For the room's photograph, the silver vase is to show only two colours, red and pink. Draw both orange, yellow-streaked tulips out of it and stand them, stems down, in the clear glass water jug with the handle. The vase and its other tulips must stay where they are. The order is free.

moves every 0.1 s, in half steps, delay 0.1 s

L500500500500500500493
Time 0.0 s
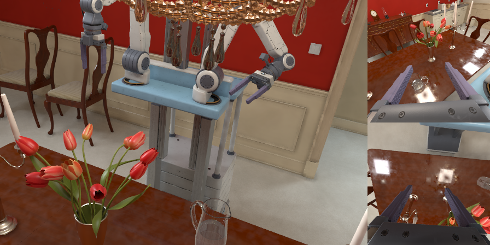C527 R419606562500600500591500460080e455527624 L561609530427544447442502581080e556530578

L493500492499504498500
L482498481500508496493
L461498462500516494500
L443498443500524489494
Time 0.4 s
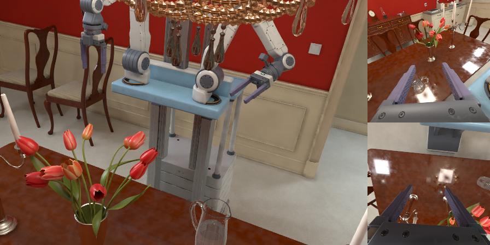C527 R419606562500600500591500460080e455527624 L560609528427545449444503583066e556530578

L421498426499532486500
L403496412498538484493
L387496405497542482500
L378496402496542480494
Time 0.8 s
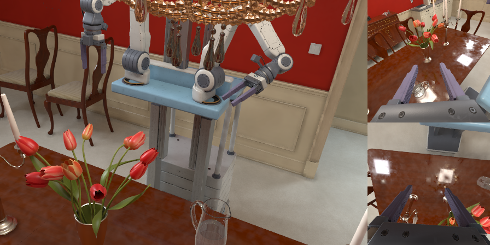C527 R419606562500600500591500460080e455527624 L547608516423551463460506592053e552529574

L372496404495542481500
L367498408493540483493
L364500412494540485500
L361502415492538486494
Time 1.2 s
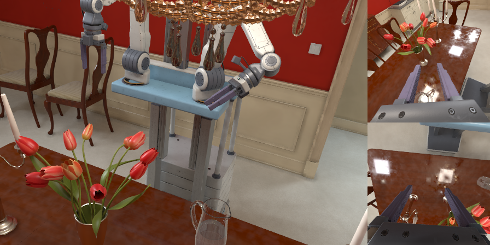C527 R419606562500600500591500460080e455527624 L527608501422559480484511598040e548530568

L359504420490538487500
L356506424491536488493
L353508427489536489500
L350510430490534491497
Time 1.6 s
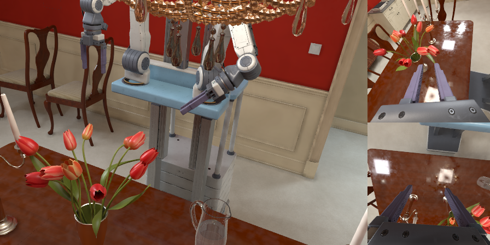C527 R419606562500600500591500460080e455527624 L505609488424564495506515599027e544532556

L350514435489534494500
L349518439490534495500
L349526444488534496500
L349536450488534498500
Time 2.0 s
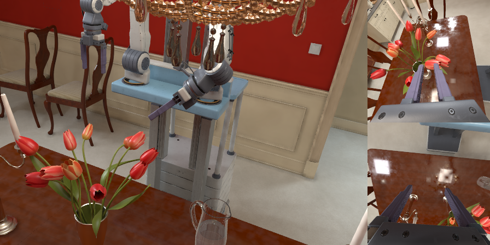C527 R419606562500600500591500460080e455527624 L482611477427568506525520595024e536538543

L351550455488536498500
L356566462489538500500
L366584471489538500500
L379600481489540500500
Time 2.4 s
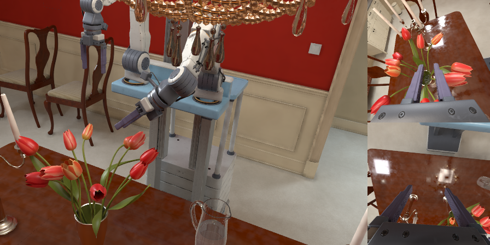C527 R419606562500600500591500460080e455527624 L459619470430569516544524586024e524550528

L396606492490538502500
L416604501492534501500
L437590510494528502500
L455572511496520501500
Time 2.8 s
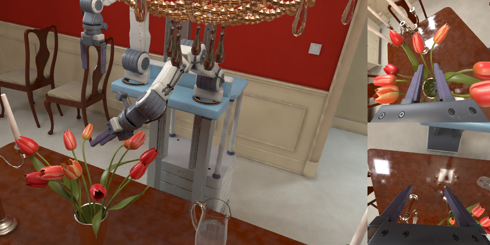C527 R419606562500600500591500460080e455528624 L442635468434570527561528574024e512569517

L472550511498514501500
L485528506
hold
hold
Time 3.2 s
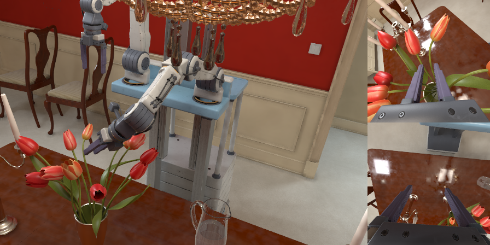C527 R419606562500600500591500460080e455527624 L438643470437571532567529569024e507578514

L500502500
hold
L500500500500500500497
L497504503500500500496
L491512510
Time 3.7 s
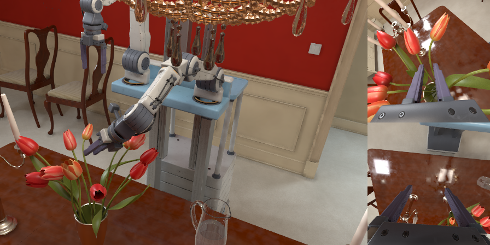C527 R419606562500600500591500460080e455527624 L438643470437571532567529569021e507578514

L481522518500500500497
L472532522
L466540524
L462544524
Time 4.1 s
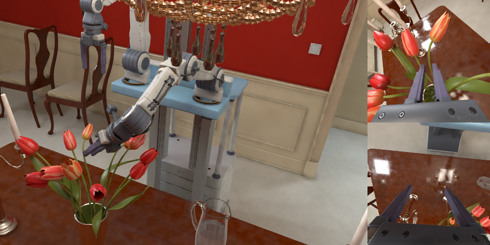C527 R419606562500600500591500460080e455527624 L435646472437571532567529569017e506578515

L463542521
L468536517
L477526513
L488514507
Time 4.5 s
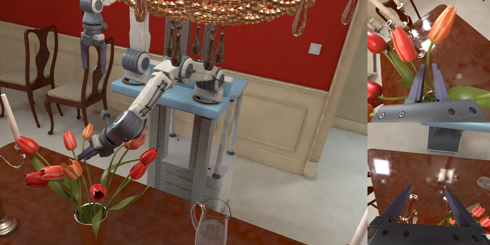C527 R419606562500600500591500460080e455527624 L429653475437571532567529568017e502581515

hold
L498502501498500501497
L498502501498500501496
hold
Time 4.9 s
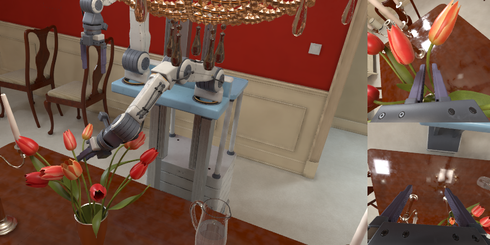C527 R419606562500600500591500460080e455527624 L428655476437571532567529568014e501582516

L500500500500500500497
hold
L500498500500500500497
hold
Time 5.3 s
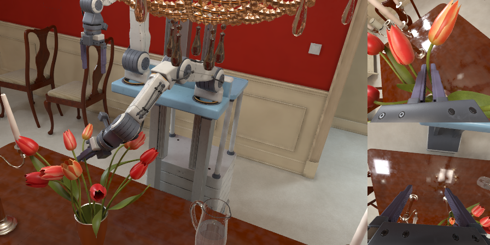C527 R419606562500600500591500460080e455527624 L428655476436571531567530568010e501582516

L500500500
hold
hold
L506480498501500502500
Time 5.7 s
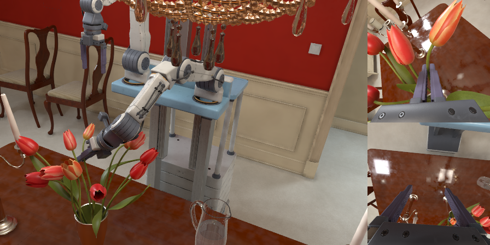C527 R419606562500600500591500460080e455527624 L428655476436571531567530568006e501582516

L509458496503498503500
L513434495505498507500
L514420497506496509500
L512412497506496509500
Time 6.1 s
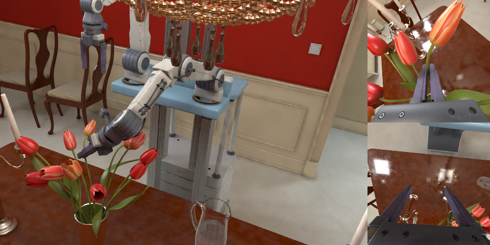C527 R419606562500600500591500460080e455527624 L429650476435569532566530569006e502579516

L510406498506494509500
L505406502505494507500
L501406504503492507500
L496408506504492505500
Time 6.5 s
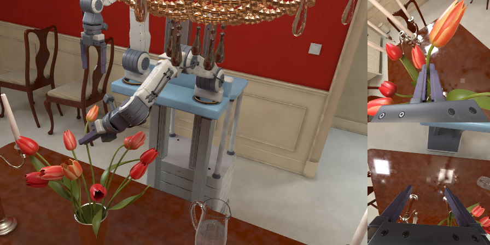C527 R419606562500600500591500460080e455527624 L430635475431565532562531572006e506572518

L491406510503490503500
L484402513503486501500
L476392516500482500500
L462378519497474497500
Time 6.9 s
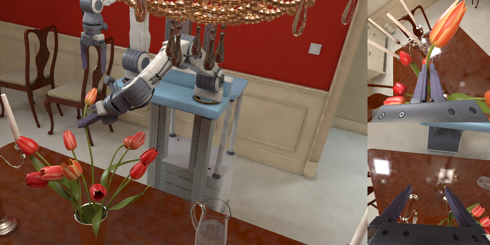C527 R419606562500600500591500460080e455527624 L429620476428563529557531576006e507564522

L452370521491468493500
L443368520482460492500
L443370518473456491500
L448368521470456495500
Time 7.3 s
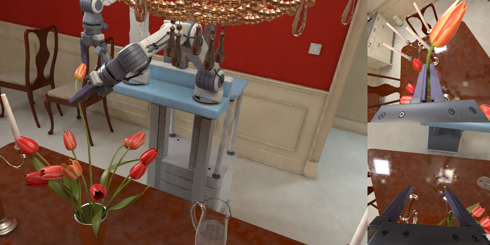C527 R419606562500600500591500460080e455527624 L422601479427566514546533583006e507553533

L457360528470456499500
L479354539475460503500
L500350549483464505500
L530352555490468506500
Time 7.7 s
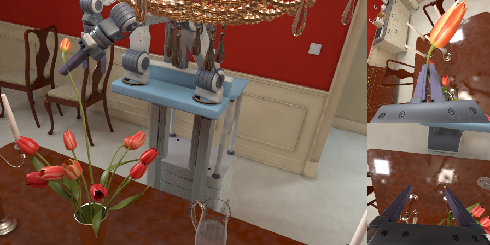C527 R419606562500600500591500460080e455527624 L415580483428568486526545585006e508542548

L554358554497472508500
L577366549498476507500
L597378544500480506500
L617398540501482504500
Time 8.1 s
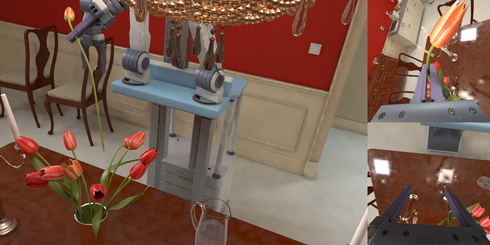C527 R419606562500600500591500460080e455527624 L422557492429565471510549586006e516534561

L633420538505484502500
L645462535508484499500
L650504531514486497500
L644548521517486493500
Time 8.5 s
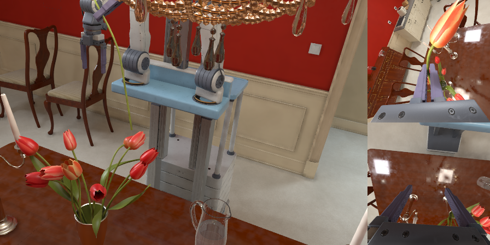C527 R419606562500600500591500460080e455527624 L442543498431564466501548588006e529529573

L636582507519488493500
L624604492516490492500
L615618480514492492500
L605624472514494492500
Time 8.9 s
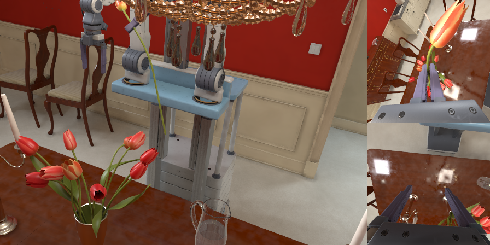C527 R419606562500600500591500460080e455527624 L464553500435569467496540592006e538527584

L597630464512496493500
L593632457512498491500
L587636453510498492500
L582636451510500492500
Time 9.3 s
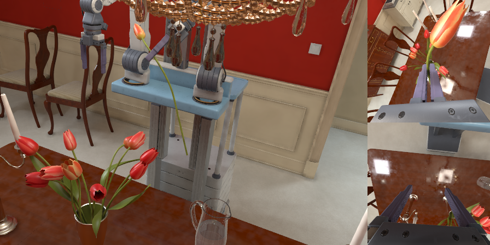C527 R419606562500600500591500460080e455527624 L480573495438573471495534594006e538527584

L577636450510500494500
L569628456509502494500
L560618461507502495500
L547596471505502496500
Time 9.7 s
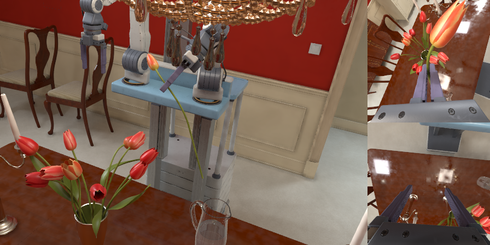C527 R419606562500600500591500460080e455527624 L492594487441577475497529596006e537528574

L534574478
L523544487503500497500
hold
L506508498
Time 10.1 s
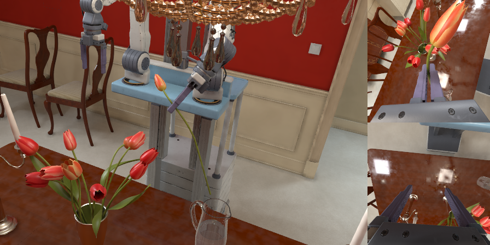C527 R419606562500600500591500460080e455527624 L499608483442578477498526596006e538530565

hold
hold
hold
L504516499498500501500
